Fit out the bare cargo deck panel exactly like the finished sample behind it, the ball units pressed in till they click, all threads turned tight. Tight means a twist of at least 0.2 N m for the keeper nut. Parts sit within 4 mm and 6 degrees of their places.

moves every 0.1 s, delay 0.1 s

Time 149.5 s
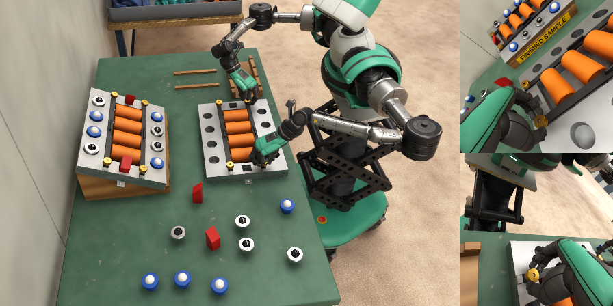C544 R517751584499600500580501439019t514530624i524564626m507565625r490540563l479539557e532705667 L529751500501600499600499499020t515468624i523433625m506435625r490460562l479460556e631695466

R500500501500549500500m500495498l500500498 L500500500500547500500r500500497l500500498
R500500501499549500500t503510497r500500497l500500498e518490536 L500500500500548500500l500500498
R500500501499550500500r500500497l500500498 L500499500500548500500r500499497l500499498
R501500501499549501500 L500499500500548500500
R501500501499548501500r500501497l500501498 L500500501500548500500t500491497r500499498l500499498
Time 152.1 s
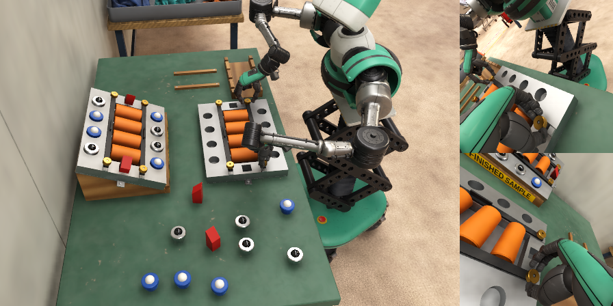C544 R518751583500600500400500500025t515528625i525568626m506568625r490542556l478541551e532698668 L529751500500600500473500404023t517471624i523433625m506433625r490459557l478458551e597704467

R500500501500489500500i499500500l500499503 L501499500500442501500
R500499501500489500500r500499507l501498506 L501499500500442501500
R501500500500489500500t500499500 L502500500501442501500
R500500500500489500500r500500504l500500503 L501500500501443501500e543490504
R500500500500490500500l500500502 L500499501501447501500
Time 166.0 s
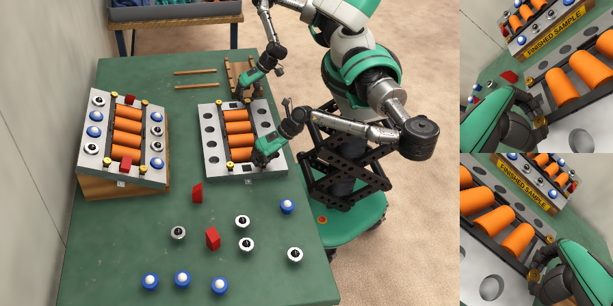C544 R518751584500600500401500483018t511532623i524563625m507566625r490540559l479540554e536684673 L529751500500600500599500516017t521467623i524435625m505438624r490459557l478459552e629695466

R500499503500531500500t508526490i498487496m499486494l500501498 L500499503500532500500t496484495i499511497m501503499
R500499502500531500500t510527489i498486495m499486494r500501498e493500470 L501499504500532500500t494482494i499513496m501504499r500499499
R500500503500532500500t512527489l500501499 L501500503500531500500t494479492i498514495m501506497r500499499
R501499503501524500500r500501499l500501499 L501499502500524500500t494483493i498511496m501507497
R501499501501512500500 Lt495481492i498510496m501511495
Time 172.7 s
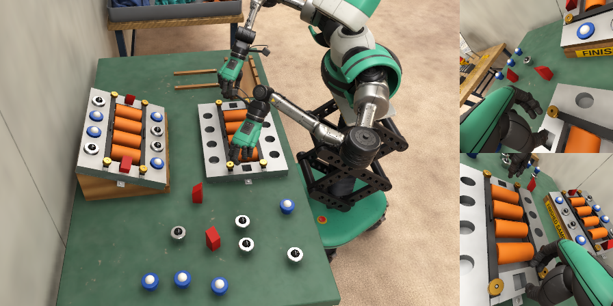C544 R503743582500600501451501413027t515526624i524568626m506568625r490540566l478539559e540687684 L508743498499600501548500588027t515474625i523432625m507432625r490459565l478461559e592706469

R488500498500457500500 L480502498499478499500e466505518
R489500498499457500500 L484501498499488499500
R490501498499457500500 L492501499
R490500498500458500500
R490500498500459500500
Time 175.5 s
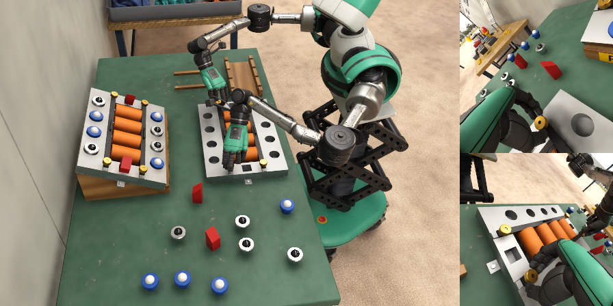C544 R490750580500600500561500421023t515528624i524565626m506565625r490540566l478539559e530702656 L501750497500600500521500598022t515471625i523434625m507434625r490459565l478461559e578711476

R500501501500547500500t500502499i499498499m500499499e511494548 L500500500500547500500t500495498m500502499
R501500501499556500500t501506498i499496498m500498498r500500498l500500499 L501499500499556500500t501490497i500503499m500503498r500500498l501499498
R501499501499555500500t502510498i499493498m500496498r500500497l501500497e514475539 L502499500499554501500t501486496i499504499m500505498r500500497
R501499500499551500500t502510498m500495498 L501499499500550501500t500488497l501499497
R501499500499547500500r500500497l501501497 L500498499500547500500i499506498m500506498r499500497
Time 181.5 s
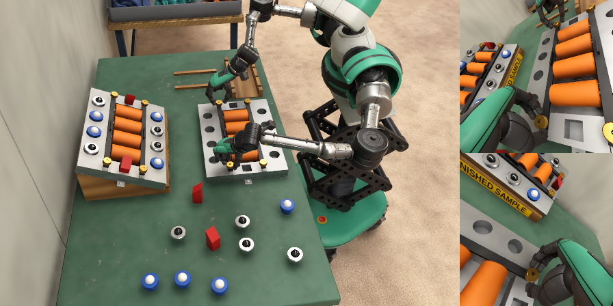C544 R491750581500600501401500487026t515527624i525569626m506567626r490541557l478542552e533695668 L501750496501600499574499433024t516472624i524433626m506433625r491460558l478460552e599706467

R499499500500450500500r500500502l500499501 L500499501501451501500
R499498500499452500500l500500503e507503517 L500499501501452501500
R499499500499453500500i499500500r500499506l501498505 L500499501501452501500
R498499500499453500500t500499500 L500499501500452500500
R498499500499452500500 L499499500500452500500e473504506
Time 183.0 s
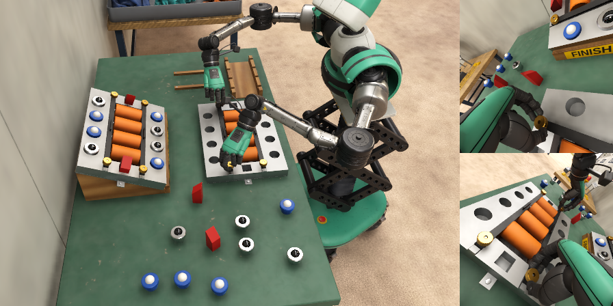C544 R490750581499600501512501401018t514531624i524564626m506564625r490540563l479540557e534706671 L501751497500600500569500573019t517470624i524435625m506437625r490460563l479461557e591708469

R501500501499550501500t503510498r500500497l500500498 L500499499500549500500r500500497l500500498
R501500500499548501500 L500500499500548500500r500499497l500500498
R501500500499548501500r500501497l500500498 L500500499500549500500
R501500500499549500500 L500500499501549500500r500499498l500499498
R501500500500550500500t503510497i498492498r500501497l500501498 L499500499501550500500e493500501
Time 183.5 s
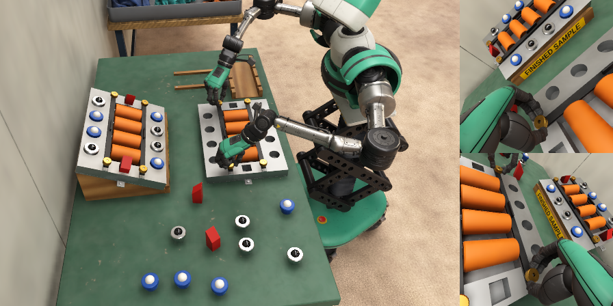C544 R490750581500600500431500427018t514531624i525564626m506564625r490540560l479540554e536698678 L501751497501600499600499494019t517470624i524435625m506437625r490459558l479460553e605704465

R501500500500551501500 L499500499501550500500
R501500500500551501500 L499500500500552500500t498490498r499499499l500499499
R501500499500555500500r500501499l500501499 L499500500500556500500
R501500499500559500500t501508498i499493498m500496499e490501447 L499500500500560500500t498492498i499504499m500505498r500499499
R501500499500552500500t500503499i500497499m500499499 L500501501501552499500t500497499i500502499m500502499r501500500
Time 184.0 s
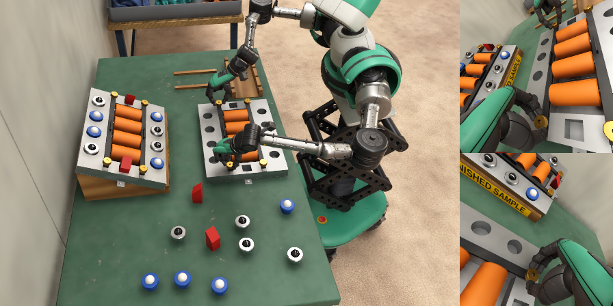C544 R490750581500600500400500509018t515530624i524564626m506564625r490541557l478541552e531697663 L500751496500600499558499418019t517469624i524435625m506437625r490458557l478459552e594707468

R501500499501540500500t500499500i500501500m500501500r500499500l500499501e498493463 L500500501501540499500t500501500i500499500m500499500l500501501
R501500500501523499500i500502500m500502500 L500500501500523499500t500501500i500499500r500501501
Rt501498500i499502500m500502500 Lt500502500i500498500m500498500
R501499500500501500500t501498500i500502500m500502500 L501500500500502500500i500498500m500498500
Ri500502500m500502500 Lm500498500
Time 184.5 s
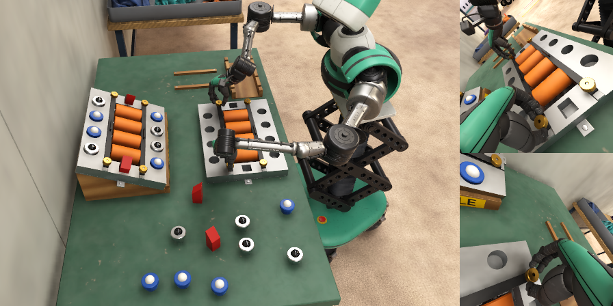C544 R491751580500600501422500563023t515529624i525566626m506566625r490541557l478541552e530696647 L500751496500600500502500400023t517471624i524433625m506435625r490459557l478460552e579709475

Ri500502500m500501500 Li500500501
R500500500500497500500r500500501 L500499500500497500500t500501500i500501500m500498500r500500502l501500501
R500500501500478500500t500499500r500500503l501499503e501493520 L500499500500477500500t499501500i500501500m500499500r500502503l501501504
R500499501500455500500i499500499r500499503l501499504 L501498500500454500500t499502500r500501506l500501503
R500497502500442500500i499499499r500499507l501499503 L503497500500441500500
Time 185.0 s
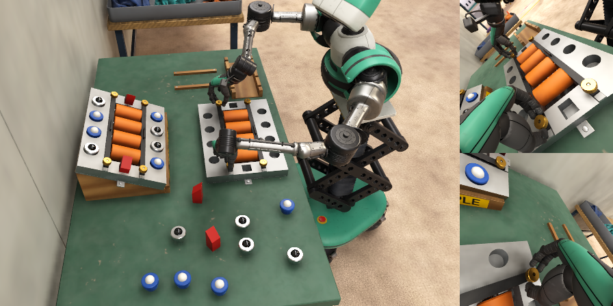C544 R490751580500600500416500554026t515527624i524569626m506567625r490541558l478540553e530695650 L500751496500600500513500401026t517473624i524433625m506432625r490460559l479460554e582709473

R501497502500440500500e511498554 L503496500500440500500t499501500l500500502
R500498501500443500500l500500502 L501498501501444501500r500500502
R500499501500447500500m500501500 L500499501501448501500r500500501
R499500500499450500500r500500501l500500502e511500529 L500500501501451501500l500500501
R499500500499452500500l500500502 L500499501501452501500l500500501
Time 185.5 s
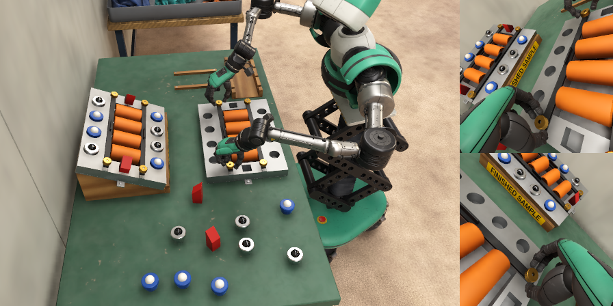C544 R491750581500600502408501460026t515526624i524568625m506567625r490540565l478539557e534695673 L501750496501600500589499455027t515474624i524432626m506432625r490460565l478461557e603704466

R499499500499454500500 L500499501501453501500r500500501l500500501
R499499501499454500500 L500499500500453501500l501500501e489500502
R499499501499453500500 L500500500500453500500l501500501
R498499500499453500500 L499499501500453500500i500501500m500501500
R499501499500449500500t500504500i500496500m500496500l501500500e489527473 L499501501501449500500t500495500i500505500m500505500l500500501
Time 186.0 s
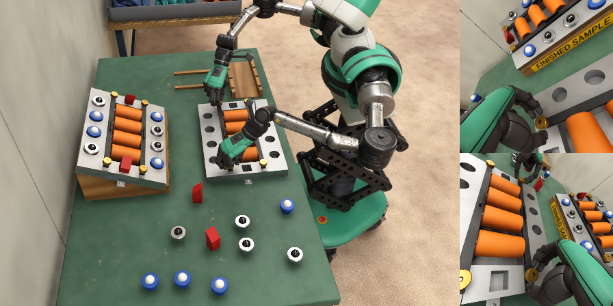C544 R490750581499600501467500406027t515526624i524568625m506568625r490540565l478539559e536698678 L501750497500600501594500535027t515474624i524433625m506432625r490460566l479461559e601704466

R499501499500444500500 L499501501500444500500i500505500m500505500e453509517
R500502499500446499500i500496500m500496500 L500502501500446499500t500495500i500506500m500505500
R500500499500456500500t500501500i500501500m500501500 L500501501500456499500t500498499i499502499m500501499
R501501500500484500500t500503499i500498499m500499499 L501502501500484499500t501493498i499502499m500503498r500499499l500500499
R500500501501523501500t500508498i499496499m500497499r500501498l500500498 L502501500500523498500t502489497i499503499m500505498r500500497l500500497
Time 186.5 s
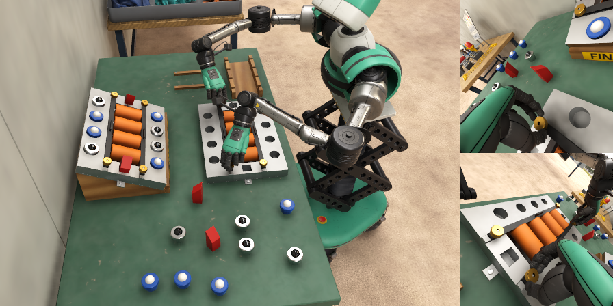C544 R490750580500600499551499414022t516529624i524566625m506565625r490540565l479539559e531706660 L500750497498600500534500594021t514472625i524437626m506436626r490460566l479461559e581709474

R501500502501550501500t500511497i499495499m500495498r500500497e511495548 L502500500499549499500t502488497i499505499m500506498l501500497
R502499501500557501500t500506498i499496499m500497499l501500497 L502500499499556500500r500500497
R501499500499555501500t502506499i499495499m500496499r500500497 L501500499499555500500t499490497i499506498r500500497l501499498
R501500500499551501500t503507499r500500497l501500498 L501500498500552500500l500500498
R501500500499549501500t503508498m500495498l500500498 L501500498500549500500t498490497r500500497l500500498
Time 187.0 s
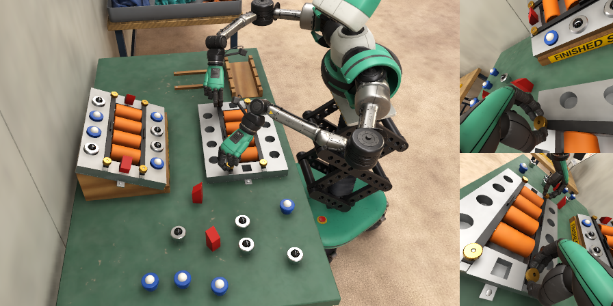C544 R490751581500600501485501401020t514530624i523565625m506565625r491540562l479539556e535703676 L501751497500600500585500552019t517470624i524436626m506436625r491460562l479460556e596706467

R501500500499548500500i499494498r499500497l500500498 L501500498500548500500l500500498
R501500500499549500500l500500498 L500500498500549500500r500499497l500499498
R501500500499549500500r500501497l500501498 L500500498500549500500e499497500
R501499500500550500500 L500500498500550500500
R501499499500551500500 L499500498500551500500t497491497r499499499l500499498
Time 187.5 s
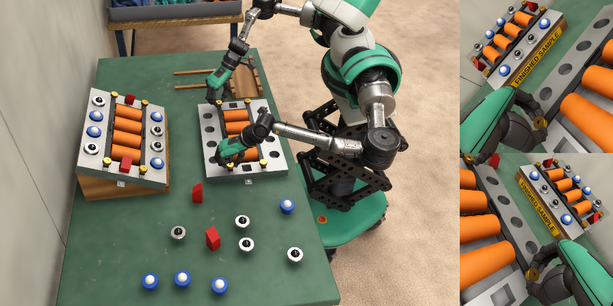C544 R490751581500600500416500446019t515531624i523566625m506565625r490540558l479540553e535697676 L501751497501600500596499470019t517470624i524436625m506436625r491459558l479459553e604704465

R501499499500553500500r499501499l500501499 L499500498501553500500
R501500499500558500500e488499450 L499500498501558500500
R500500499500557500500t501505499i500496499m500497499r500501500 L499500499501558500500t498494499i500504499m500503499
R500499499501547500500t500501500i500499500m500499500r501500500l500499500e495497455 L499500500501548500500t500499500i500501500m500501500l500500501
Rt500499500i500501500m500501500l500499501e499490476 L499500500500524500500t500501500i500499500m500499500
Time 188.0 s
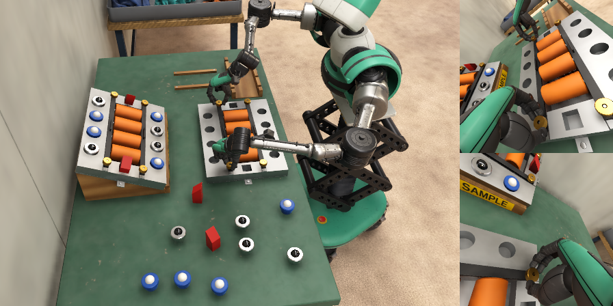C544 R491751580500600500407500537019t516530624i524565625m506564624r490541557l478541552e530697656 L501751496500600500532500405019t516470624i524436625m506436625r490459557l478458551e587708470

R500498500501485500500t500499500i500502500m500502500r500499500 L500499499500485500500t500502500i499498500
R501498501500454500500 L501498499500454500500t500502500i499498500m500498500r501500500e541492481
R501498502500441500500i500501500 L502497500500442500500m500498500
R501498502500441500500i500499500 L502497501500442501500
R500499501500444500500t500499500i500499500r500500502l501500501 L500498501501445501500
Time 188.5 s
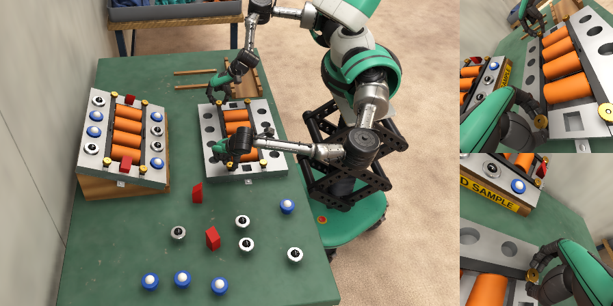C544 R491750580501600501400501509023t515528624i524567625m506566625r491540557l478540553e531694662 L501751496501600499558499418025t517473624i524432626m506433625r491459557l478458552e594706468

R500500500500447500500t500499500e513505537 L500499500501448501500
R500499500499450500500r500500501 L500499500501451501500i500501499
R499498500499451500500i499499500 L500498501501452501500
R499499501499452500500 L501499501501452501500
R499500501499452500500 L500499501500452501500
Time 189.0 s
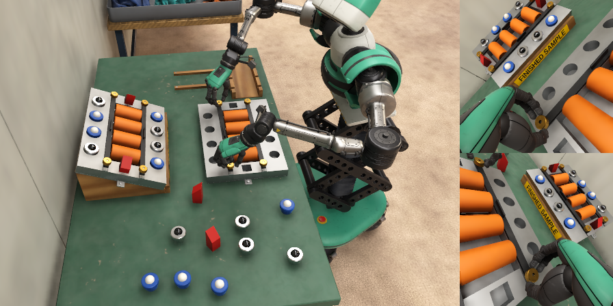C544 R490750581500600502431501427024t515528624i524567625m506567625r491540559l479540553e536697678 L501750496501600500600499494025t517473624i524433625m506433625r491459557l478458552e605703465

R499500500499452500500 L499500501500452500500
R499500500499451500500t500502501i501500500m500501501r499500507l500499506 L499500501501451500500t498498500i500502500m500503500r499501509l501502508e464506510
R499500500500447500500t500503500 L499501501501447500500t498496500i500503500m500505500
R499500499500444500500t500504500 L500501501500444499500m500505500
R500501498499450500500t500501500i500499500m500499500r500500502 L500502501500450499500t499501501i500503501m500501500
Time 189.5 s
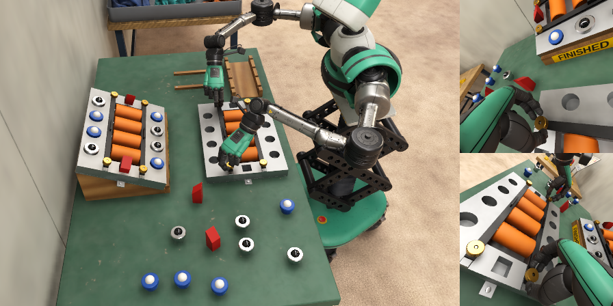C544 R490750581500600501510501401024t515529624i524568625m506568625r490540564l479539558e534705672 L501750497499600501570500572022t516472624i524435625m506435626r490460564l479461558e592706469

R500501499499466500500t500505499i499497500m500496499r500500499l500500499 L500502501500466499500t501498500i499500500m500502499
R501501500500504500500t500510497i499495499m500495498r500500497l501500497 L501502500500504499500t501493498i499501499m500504498r500500498l500500498e501497499
R501500501501539501500t500511497i499495499m500495498e508497538 L502500500499539499500t502488496i499503498m500507497r500500497e531490484
R502499502501556501500t500512497i499495499m500496499r500500497l501501497 L503499499499555499500l501500497
R502499501500556501500i499494499r500500497 L502499499499556500500t499489497i500504499r500500497
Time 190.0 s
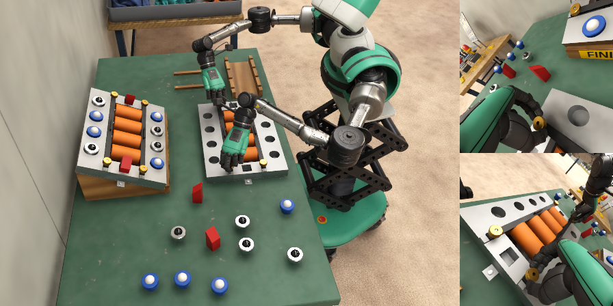C544 R489751581500600500533500406019t515531624i524566625m506565625r490540563l479539557e532707666 L500751497500600500551500586020t516471624i523436625m506436625r490460564l479460558e586707471

R501500500499552500500t503510497i499494498m500495498l500500498e511483530 L500499498500553500500t497491498i500505499r500500497l501500498
R501500500499549500500r500501497l500500498 L500499498500550500500l500500498
R501500500499548501500e504487509 L500499498500549500500r500500497l500500498
R501499499499549501500r500501497l500501498 L500499498500549500500
R501499499499549500500 L500499498500549501500r500499497l500499498
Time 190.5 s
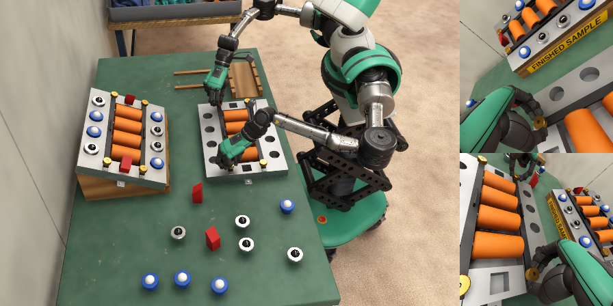C544 R490751581500600501446501416019t515532624i524566625m506565625r490541559l479540554e537699679 L501751497501600500599499512019t517470624i524436625m507436625r490460560l479460555e603704466

R501499499500550500500 L500499498500549501500
R500499499500551500500r500501499l500501498 L499499498500550500500
R500499499500552500500e488495464 L499499498501552500500r500499498l500499498
R500499499500555500500 L499499498501556500500
R500499499501559500500t502508498m500496499r500501499 L499499499501560500500t498492498i499504499m500506498e452507517
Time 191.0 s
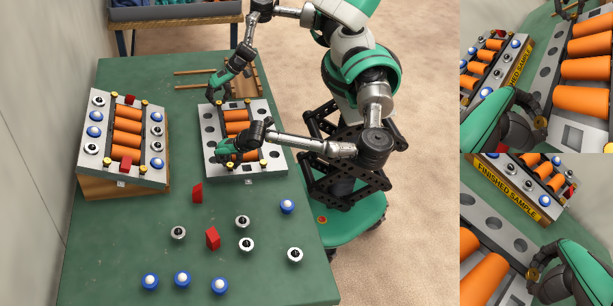C544 R491751581501600499401501487019t515532624i524566625m506565624r490542557l478542551e533698669 L501751496501600499574499433019t517470624i524436625m507436625r490459557l478459553e599705467

R500499499501554500500t501504499i500498499m500499499 L499500500501554500500t499497499i500502499m500503499r500500501l500500501
R500499499501542500500t499500500i500501500m500501500r500499500e497494460 L499499500501542500500t500501500i500500499m500500499
R501499500501525500500t500499500i500502500m500502500r500499501l500500501 L500499500500525500500t500501500i500499500m500499500
Rt501499500i500502500m500502500 L500499500500511500500t500502500i500498500m500498500
Lt500502500m500498500
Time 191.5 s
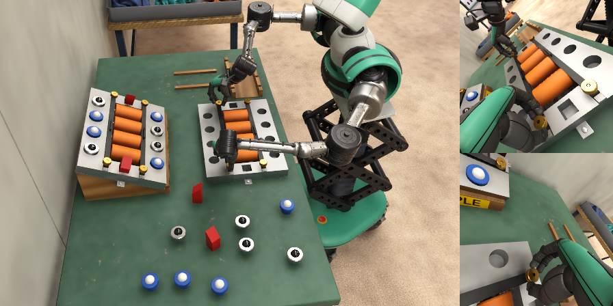C544 R490751580500600500421500561022t514529624i524567625m506566624r490542557l478542551e530696648 L500751496501600500504500400022t517471624i524434625m507435625r490458557l478459553e580708474

Rm500499500 Li500499500
R500500500500499499500i500499500m500499500e500496500 L500499501500498500500
R500499500500480499500e501492518 L500499500500480500500t499501500i500501500m500499500r500500502l501501502
R500498501500456500500 L501499499500456500500i500500501r500500504l501501503
R501498502500443500500 L502497499500442501500r500501503l500500503
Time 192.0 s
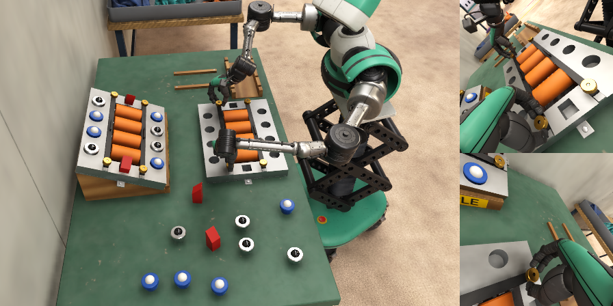C544 R490751580501600500417500555023t515529624i524567625m506566624r490542557l478542552e530695650 L500751496501600500511500401026t517473624i524433625m507433625r490458558l478459553e581708473

R501498502500441500500e510499552 L502496501500440501500t499501500l500500503
R500498501500443500500 L501497501501443501500r500500502
R499499501500447500500e512502538 L500499501501447501500r500500502
R500500500499450500500e511500529 L500499501501451501500l500501501
R500500500499452500500 L501499501501453501500r500500502
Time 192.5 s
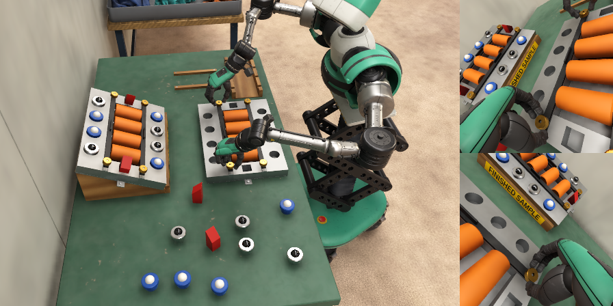C544 R490750581500600501408501462023t515529624i524567625m506566624r490542557l478542552e534695673 L501750496501600500589499454027t516474624i524432626m507432625r490459562l478460557e603704466

R500499500499453500500 L500499501501453501500l501501502
R499499501499454500500 L500500501500453501500r500500502
R498500501500454500500 L500500501500453500500e480502504
R499500500500453500500 L500499501500453500500r500501501
R500500499500450500500t500504500i500501500m500501500r500499509l501497508e490525475 L499499500501450500500t499495500i500506500m500505500
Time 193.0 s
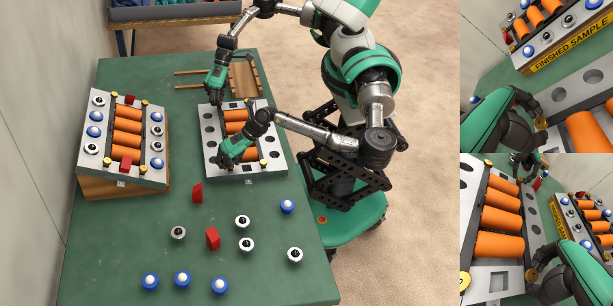C544 R490750581500600501465500406023t515529624i524567625m506567625r490542557l478542552e536698678 L501750497500600500594500533027t516474624i524432626m507432625r490459565l479461559e601704466

R500501499500444499500 L500502501501444499500r500500501
R499502499500445499500t500501501m500501501 L499502501500445499500i500506499m500505500e452509520
R499501499500454500500t500502499i499499500m500499500 L500502501500454499500t501499500i499503499m500501500
R501500499500480501500t500507497i499496499m500496499r500500498l500501498 L501502501500480499500t502495499i499504499m499503499r500500499l500500499
R502500500501519501500t500511496i499495499m500495498r500500497l501500497 L502502500500519499500t503489497i499504499m499505498r500500497l500500497
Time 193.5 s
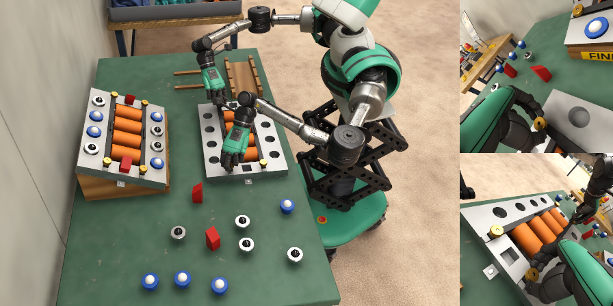C544 R489751581500600499550499413023t516530625i524568625m506567625r490541566l479539560e531706660 L500750497498600500535500594021t514472625i524437626m507435626r490460566l479461559e581708473

R501499501501548501500l501501497e511495546 L502500500499548499500t502488496i499505498m499506497
R502499501500557500500r500500497l501501497 L503499499499556499500t501489497r500500497
R502499500499555500500t502509498r500500497 L502500498499555500500t499490497i499506498r499500497l501499498
R502499500499551501500t503508498i500496499m500496499l500500498e510481526 L501499498499552500500t497491497l501499498
R502499500499548501500r500500497l500500498 L501499498500550500500r500500497l501499498
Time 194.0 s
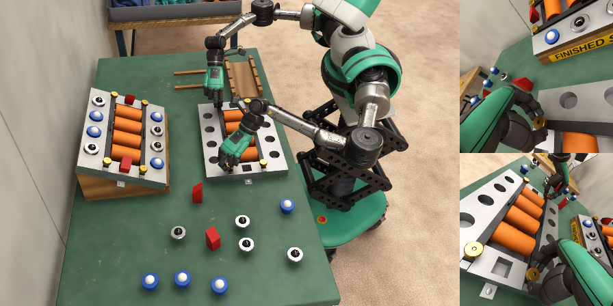C544 R490751581500600501487501401020t514532623i523566625m506566624r490541561l479540555e535704676 L501751497501600500584499554019t518470624i524437625m506436625r490460562l479460556e596705467

R501499499499548501500e502488504 L500499498500548500500l500500498
R501499499500549500500t503509498i499495499m500495499r500501497l500501498 L500499497500548501500r500499497l500500498
R501499499500549500500 L500499497500549501500
R500499499500550501500 L500499497501550500500r500499498l500499498
R500499499500551501500t504508498r499501498l500501499e488494467 L499499497500551500500
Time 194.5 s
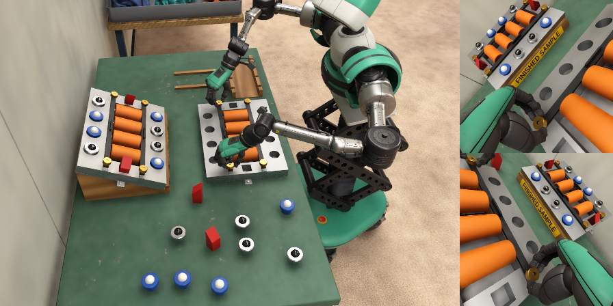C544 R491751581501600500417500444019t514532624i524567625m506566625r490541558l479541552e536698677 L501751497501600499596499472019t516470624i524437625m506436625r490459558l479460553e604703465

R500499499501553500500 L499499498500553500500t497490497r500499498e470505507
R500499499501557500500 L499500498500558500500
R500499498501558500500t501506498i499497499m500497499e490502446 L498499498501558500500t498494499i499504499m500504499
R500499498501549500500t500502500i500499500m500499500r500500501e495499453 L498499499501549500500t500499500i500501500m500501500r500500501
R500499499501528500500t499500500i500501500m500501500e498491470 L498499499501528500500t501501500i500499500m500499500r500501501
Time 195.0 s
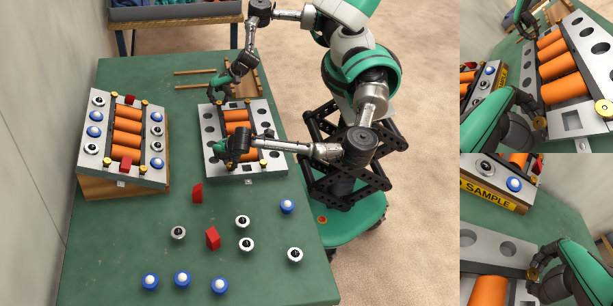C544 R491751580500600499406501534020t516531624i524566625m506565625r490542556l478542551e530697657 L501751496501600499534499406019t516470624i524437625m506435625r490458556l478459551e588707470

R500498500501489500500t500499500i500502500m500502500 L500499500500489500500t501502500i500499500
R500498501501457500500i500502500 L501498500500456500500t500502500i500499500m500498500
R501497502501442500500i500501500 L502496500500442500500
R501497503501441500500i500499500 L502496500501442501500i499501499
R499499502501445500500i500498500e513502544 L501498501501445501500
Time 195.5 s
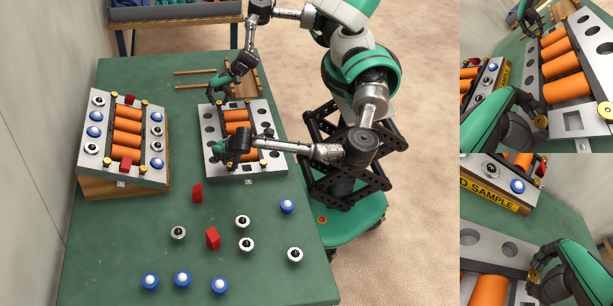C544 R491750580500600500401500511024t515529624i524568625m506567625r490542557l478542551e531695662 L501751496501600499556499417025t516472624i525433626m506433625r490459557l478459551e594706468

R499500501500448500500i500498500 L500499501501448501500
R499499500500450500500i500498500 L500499500501451501500
R499500501500452500500 L500499500501452501500
R499499501499452500500 L500499501500452501500i500501500
R499500501499452500500 L500499501500452501500
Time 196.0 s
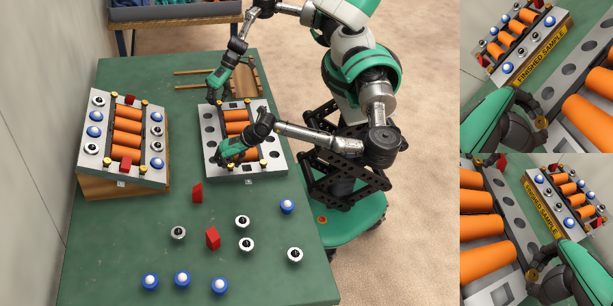C544 R491750581500600501430501428023t515529624i524567625m506567625r490542557l478542551e536697678 L501750496501600500600499492025t516473624i524434625m506433625r490459557l478459551e605703465

R498500500500452500500 L500500501500452500500
R499500500500452500500t500501500i500501500m500498500r500498509l501497508 L499500500501451500500t499499500i499500500m501502500r500501509l500502508e467505508
R499500500500448499500t500504500m500496500 L499501500501447500500t499496500m501505500
R499501499500444499500t500499500m500496500 L499501500500443499500
R500500498500449500500t500501500i500499500m500499500 L500501502500450499500t500501500m500502500
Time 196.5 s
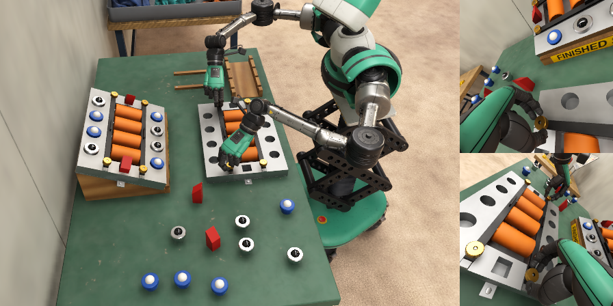C544 R490750581500600501508501400022t515530624i524568625m506567625r490540564l479539557e534705672 L501751497499600501571500570023t515472624i523434625m506435625r491460564l478461558e592706468

R501501499499463500500t500505499i499497500m500498499r500501499l500501499 L500501502500464499500t501496499i500502500m500501499
R501501500500500501500t500512497i499495499m500498499r500500497l500500497e500499500 L501501501500499499500t502492498i500504499m499504498r500500497l501500498e498498501
R501500501501536501500i499495499m500497499l501500497e508496536 L501500500499536499500t501489497i500505498m499505497e529491486
R502499502500555501500t500512497i500495499m500496499r500500497l501501497 L502499499499555500500t501492498i500503499m500505498l501499497
R502500501499556500500t501507498i500496499m500497499r500500497l501501498 L502499499499556500500t500491498r500500497l501500497
